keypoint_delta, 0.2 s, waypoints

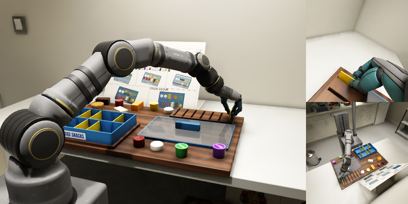R 263 350 948, 13 94 32, 93 0 -37, 0, tips 13 33 104, 19 42 105, 4 43 104. Base. Camera 406, -1 31 95, 100 2 0

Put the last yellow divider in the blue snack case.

R500483500495501501504501498t502514495i498490495m500497499
